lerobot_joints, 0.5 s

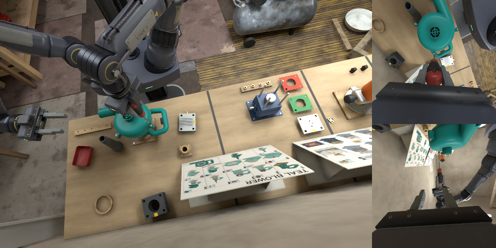R joints 52 22 27 106 54 83 -129, 405 -196 336, 18 98 -7, -98 18 -1, 45. L joints -14 26 25 82 -26 89 99, 417 74 351, 0 0 -100, -84 54 0, 32. Torso joints 526. Base. Camera 714 242 888, -36 -3 -93, 19 98 -10
{"right_j1.pos": 52.4, "right_j2.pos": 22.4, "right_j3.pos": 27.2, "right_j4.pos": 105.5, "right_j5.pos": 53.9, "right_j6.pos": 83.4, "right_j7.pos": -128.9, "right_grip.pos": 41, "left_j1.pos": -14.4, "left_j2.pos": 25.9, "left_j3.pos": 24.5, "left_j4.pos": 81.7, "left_j5.pos": -25.9, "left_j6.pos": 88.8, "left_j7.pos": 99.0, "left_grip.pos": 29, "t1.pos": 526.1, "forward.pos": 0.0, "left.pos": 0.0, "turn_left.pos": 0.0}

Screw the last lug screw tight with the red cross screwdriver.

{"right_j1.pos": 52.4, "right_j2.pos": 22.4, "right_j3.pos": 27.2, "right_j4.pos": 105.5, "right_j5.pos": 53.9, "right_j6.pos": 83.4, "right_j7.pos": -128.9, "right_grip.pos": 41, "left_j1.pos": -22.9, "left_j2.pos": 25.0, "left_j3.pos": 11.8, "left_j4.pos": 81.2, "left_j5.pos": -21.7, "left_j6.pos": 87.3, "left_j7.pos": 160.4, "left_grip.pos": 20, "t1.pos": 526.1, "forward.pos": 0.2, "left.pos": 0.2, "turn_left.pos": 0.0}
